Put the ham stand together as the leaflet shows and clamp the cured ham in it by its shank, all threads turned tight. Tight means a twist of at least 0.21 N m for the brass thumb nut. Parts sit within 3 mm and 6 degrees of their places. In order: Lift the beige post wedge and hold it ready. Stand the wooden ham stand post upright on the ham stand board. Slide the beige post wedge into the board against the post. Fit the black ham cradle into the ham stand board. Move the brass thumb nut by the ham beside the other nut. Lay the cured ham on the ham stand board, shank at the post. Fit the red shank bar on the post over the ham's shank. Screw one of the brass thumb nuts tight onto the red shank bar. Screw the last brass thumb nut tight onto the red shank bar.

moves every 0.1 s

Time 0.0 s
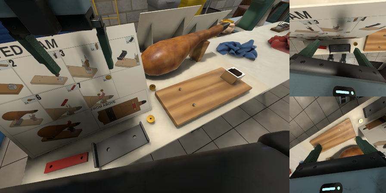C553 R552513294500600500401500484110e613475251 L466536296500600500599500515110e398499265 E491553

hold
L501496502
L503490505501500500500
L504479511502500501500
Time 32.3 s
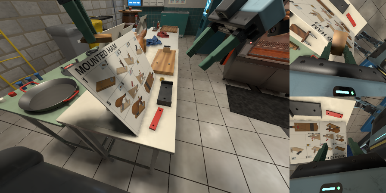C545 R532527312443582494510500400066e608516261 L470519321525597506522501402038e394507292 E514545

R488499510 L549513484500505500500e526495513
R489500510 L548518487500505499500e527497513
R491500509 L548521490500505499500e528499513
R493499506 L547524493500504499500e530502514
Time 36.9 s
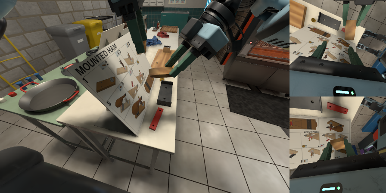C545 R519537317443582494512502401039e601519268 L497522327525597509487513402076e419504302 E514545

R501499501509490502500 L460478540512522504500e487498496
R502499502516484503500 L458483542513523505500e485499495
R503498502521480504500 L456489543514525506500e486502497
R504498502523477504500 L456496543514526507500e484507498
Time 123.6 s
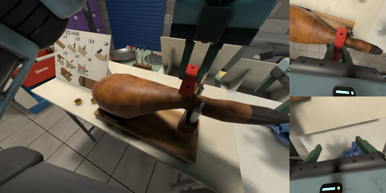C545 R601561305500600500541500591110e631526237 L526532297500600500590500457025e453501300 E514545

hold
L503501498
L507502496
L513504494501500501500
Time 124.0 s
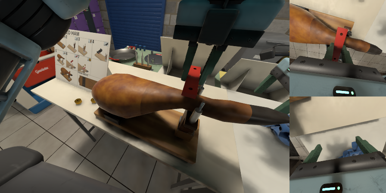C545 R601561305500600500541500591110e631526237 L528533296500600500590500457025e454501300 E514545

L516505492
L516505491
L512504493
L507504496
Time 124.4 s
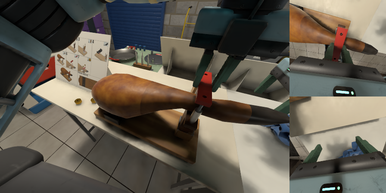C545 R601561305500600500541500591110e631526237 L534535292499600501590501457025e460501298 E514545

L504505498
L502509499e500500500
L500512500
L500513501
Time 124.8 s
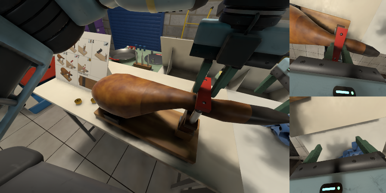C545 R601561305500600500541500591110e631526237 L535539292499600501590501457025e460502298 E514545

L500514500
L500510500
L500506500
hold
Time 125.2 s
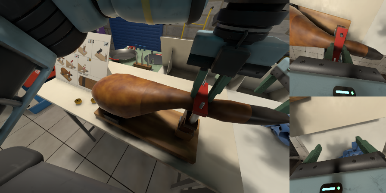C545 R601561305500600500541500591110e631526237 L535542292499600501590501457025e460504300 E514545

hold
L500500500500500500500
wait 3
L500500500500500500522
L500501500
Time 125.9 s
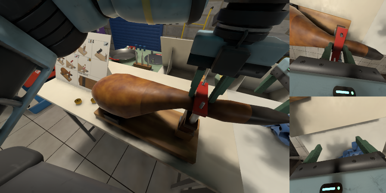C545 R601561305500600500541500591110e631526237 L535542292499600500590501457035e460504300 E514545

hold
L501502499
R501500500
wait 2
L501498500
L500492500501501500500
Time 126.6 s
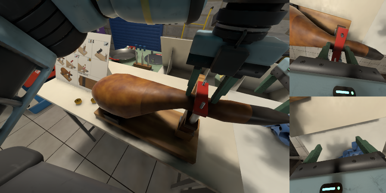C545 R601561305500600500541500591110e631526237 L535542292499600500590501457047e460504300 E514545

L494482501501502500500
L486475503500504500500
L473474509500510500500
L462476514500516500494
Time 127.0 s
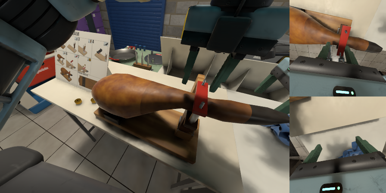C545 R601561305500600500541500591110e631526238 L529533294500600501586501449047e455501300 E514545

L453482519500521501500e460502509
L448489523500524501500e453500506
L447495525500524501500e449500503
L446499526500522501500e451508504
